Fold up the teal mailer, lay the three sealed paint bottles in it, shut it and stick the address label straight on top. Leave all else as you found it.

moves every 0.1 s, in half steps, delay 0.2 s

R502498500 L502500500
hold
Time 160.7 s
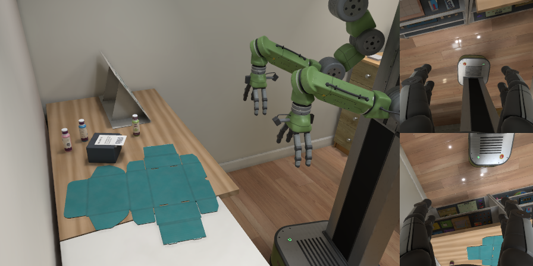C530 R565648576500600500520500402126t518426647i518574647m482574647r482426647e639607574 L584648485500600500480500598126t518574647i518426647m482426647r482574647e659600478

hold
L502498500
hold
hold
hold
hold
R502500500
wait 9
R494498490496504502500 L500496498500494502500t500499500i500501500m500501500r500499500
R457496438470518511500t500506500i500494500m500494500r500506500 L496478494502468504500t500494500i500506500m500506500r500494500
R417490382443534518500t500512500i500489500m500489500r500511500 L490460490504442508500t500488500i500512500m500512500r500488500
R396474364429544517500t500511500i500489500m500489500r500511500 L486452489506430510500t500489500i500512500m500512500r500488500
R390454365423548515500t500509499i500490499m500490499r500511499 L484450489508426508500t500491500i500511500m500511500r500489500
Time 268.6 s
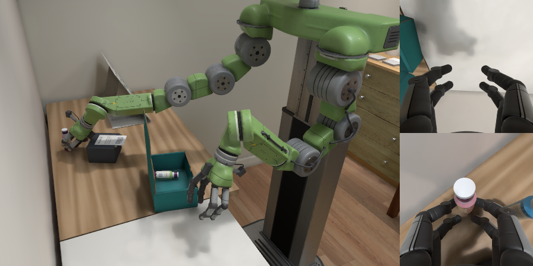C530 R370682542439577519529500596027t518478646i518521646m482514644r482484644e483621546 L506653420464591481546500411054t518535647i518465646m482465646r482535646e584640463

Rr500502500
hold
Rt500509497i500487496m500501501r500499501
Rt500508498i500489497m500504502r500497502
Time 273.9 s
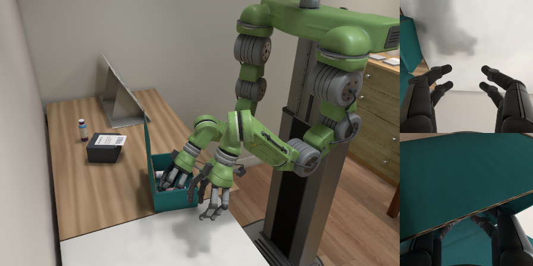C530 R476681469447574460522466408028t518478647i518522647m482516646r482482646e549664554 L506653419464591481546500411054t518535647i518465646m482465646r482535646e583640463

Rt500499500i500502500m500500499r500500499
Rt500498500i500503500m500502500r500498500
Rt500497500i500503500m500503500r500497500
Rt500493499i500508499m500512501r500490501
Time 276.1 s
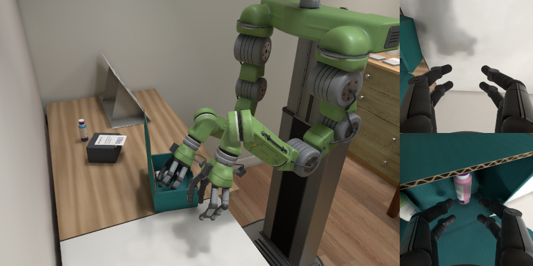C530 R476672471447574459522466409045t518470647i518530646m482529646r482470646e548663552 L506653419464591481546500411054t518535647i518465646m482465646r482535646e583640463

R505438572514492509500
R507460596521488512500
R508470606527486514500
R508472611529484514500
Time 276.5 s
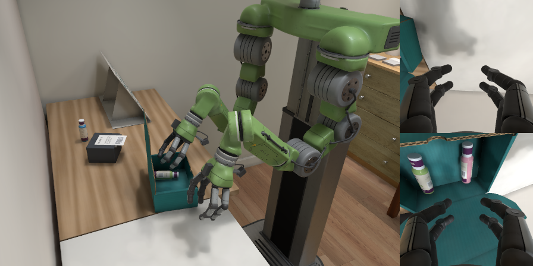C530 R477655481445574461526471408054t518465647i518535646m482534646r482466646e546661550 L506653419464591481546500411054t518535647i518465646m482465646r482535646e583640463

R504474611531484515500
R500476610533482516500
R494474608537480515500
R490474609542478514500
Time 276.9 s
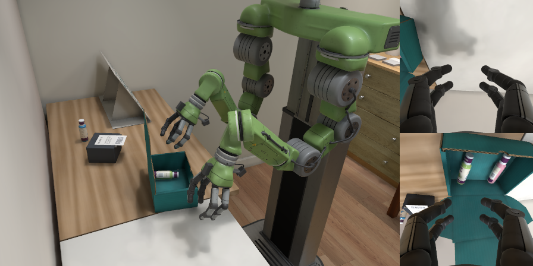C530 R478648505441575469539493408054t518465647i518535646m482535646r482466646e552659559 L506653420464591481546500411054t518535647i518465646m482465646r482535646e583640463

R481476605549474513500
R471476602555470513500
R457480595560468510500
R445486585565464508500
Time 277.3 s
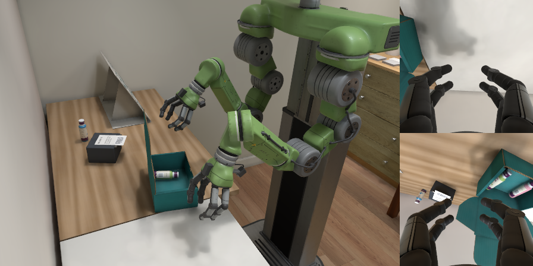C530 R475643528438576481554524420054t518465647i518535646m482535646r482466646e557655562 L506653420464591481546500411054t518535647i518465646m482465646r482535646e583640463

R430492569569462503500
R418500552568462498500
R407508536568462494500
R397516522567462491500
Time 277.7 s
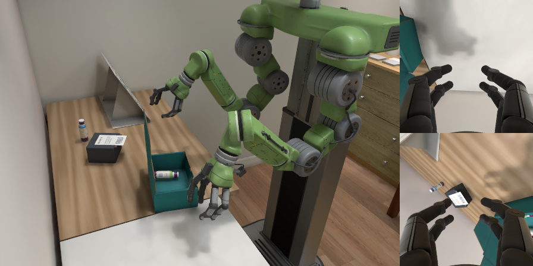C530 R463640547437578500570557457054t518465647i518535646m482535646r482466646e552648560 L506653420464591481546500411054t518535647i518465646m482465646r482535646e583640463

R393522510561462487500
R392528501555466483500
R393534497549468481500
R394538495544470481500
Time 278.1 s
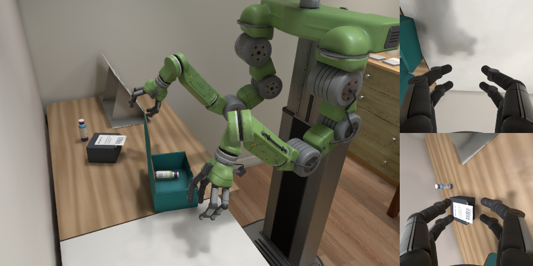C530 R441643552440578520580559508054t518465647i518535646m482535646r482466646e536643556 L506653420464591481546500411054t518535647i518465646m482465646r482535646e583640463

R394538495543470481500
R396540496541472480500
R397542498535474478500
R398544501531474479500
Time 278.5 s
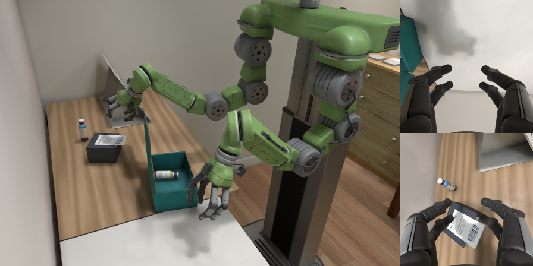C530 R418651552447578534582537543054t518465647i518535646m482535646r482466646e517637550 L506653420464591481546500411054t518535647i518465646m482465646r482535646e584640463

R406542502526476479500
R422538500523480483500
R445524500517486489500
R471512498508492494500
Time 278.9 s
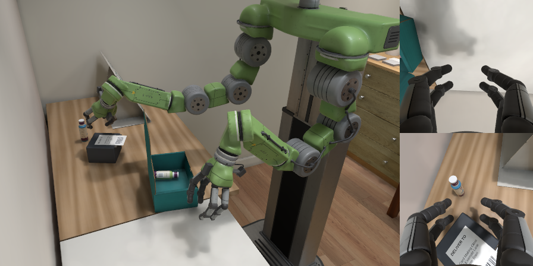C530 R396661552454577544577510563054t518465647i518535646m482535646r482466646e498628545 L506653420464591481546500411054t518535647i518465646m482465646r482535646e584640463

R490504499503494499500
hold
hold
R502498501500500500500
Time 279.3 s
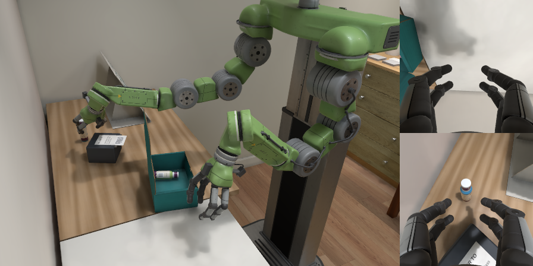C530 R388665552456577547573500568054t518465647i518535646m482535646r482466646e490622543 L506653420464591481546500411054t518535647i518465646m482465646r482535646e584640463

hold
hold
hold
hold
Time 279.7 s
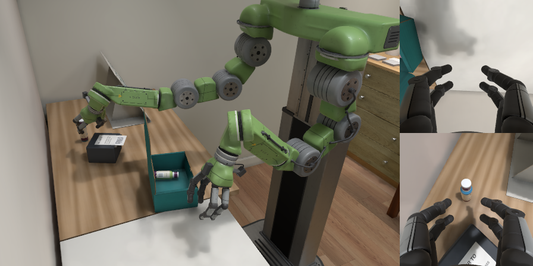C530 R388665552456577547573500569054t518465647i518535646m482535646r482466646e490622543 L506653420464591481546500411054t518535647i518465646m482465646r482535646e584640463

R504498499
R504498499
hold
hold
R494520511t500502500i500498500m500498500r500501500
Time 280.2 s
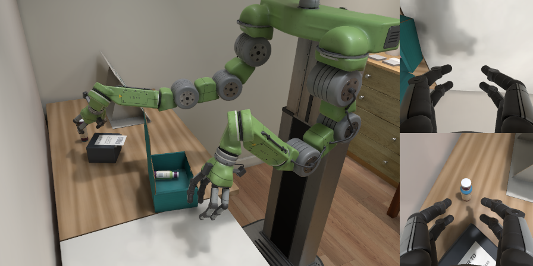C530 R388665552456577547573500569054t518465647i518535646m482535646r482466646e490622543 L506653420464591481546500411054t518535647i518465646m482465646r482535646e584640463

R484542522t500503500i500495500m500495500r500505500
R480550527t500502500i500498500m500498500r500501500
R482548528t500503500i500496500m500496500r500504500
R483540524t500507498i500491498m500491498r500509498
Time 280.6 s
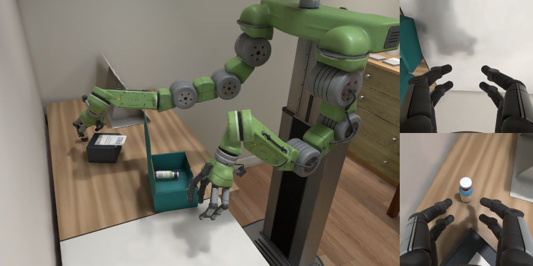C530 R385671555456577547573500568050t518467647i518533646m482532646r482468646e489622544 L506653420464591481546500411054t518535647i518465646m482465646r482535646e584640463

R486532521t500501500i500499500m500498500r500502500
R488522517t500505499i500493499m500493499r500507499
R491518514t500498501i500503501m500503501r500497501
R495508507m500503501
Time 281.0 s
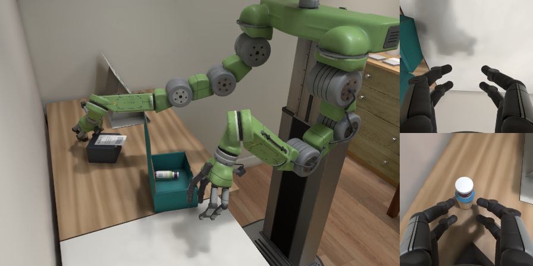C530 R381680560456577547573499568041t518471646i518528646m482527646r482473646e485622546 L506653420464591481546500411054t518535647i518465646m482465646r482535646e584640463

Rt500498501
hold
R504498501t500503500i500498500m500497500r500502500
Rt500505500i500492500m500495500r500504500
Rt500505500i500490500m500495500
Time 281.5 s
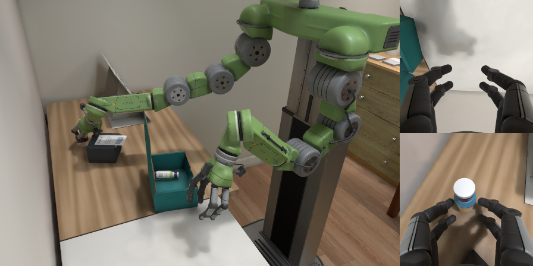C530 R380682562456577547573500569044t518470647i518530646m482529647r482471646e482620547 L506653420464591481546500411054t518535647i518465646m482465646r482535646e584640463

Rt500505500i500496500m500495500r500504500
Rt500505500i500496500m500495500r500504500
Rt500502500r500504500
Ri500499500m500499500r500501500
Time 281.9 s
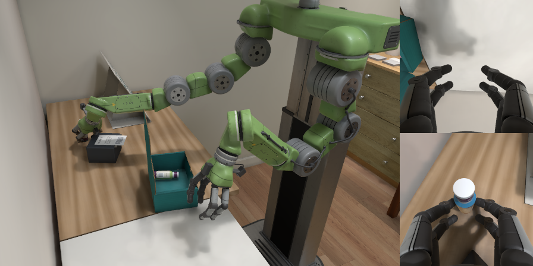C530 R380682562456577547573500569031t518476647i518522646m482524647r482475646e482620547 L506653420464591481546500411054t518535647i518465646m482465646r482535646e584640463

Rt500505498i500494498m500495498r500504498
Rt500509497i500488496m500490496r500510497
Rt500511496i500485495m500486495r500513496
hold
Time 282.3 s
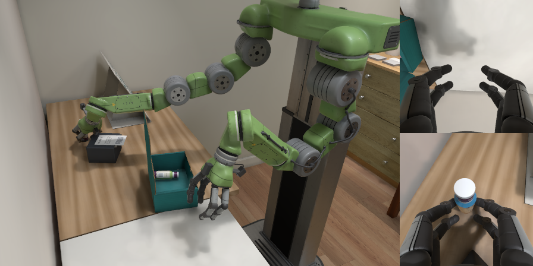C530 R380682562456577547573500569029t518477647i518522647m482521646r482478646e482620547 L506653420464591481546500411054t518535647i518465646m482465646r482535646e584640463

Rt500511497i500485495m500493498r500507498
Ri500485495
Rm500499500r500501500
Rt500509497i500487496m500502501r500498501
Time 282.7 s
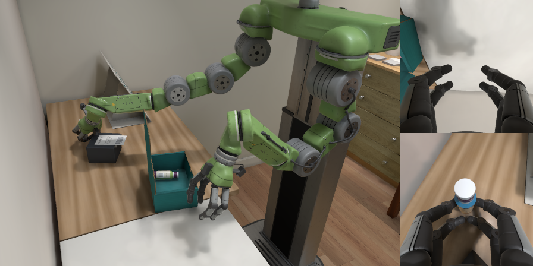C530 R380682562456577547573500569026t518479646i518520646m482508642r482490642e482620547 L506653420464591481546500411054t518535647i518465646m482465646r482535646e584640463

R504492499t500506498i500491497m500505502r500495502
R504474499t500505499i500493499m500507503r500493503
R508450496t500504499i500494499m500507503r500493502
R521424488
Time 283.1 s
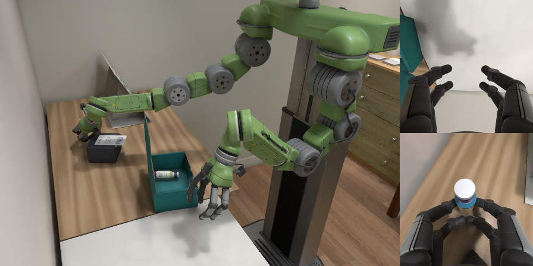C530 R380682562456577547573500569026t518479646i518521646m482508642r482490643e483620547 L506653420464591481546500411054t518535647i518465646m482465646r482535646e584640463

R536408481
R550406473
R562412467i500492498m500499500r500501500
R574426464t500506498i500491497m500498499
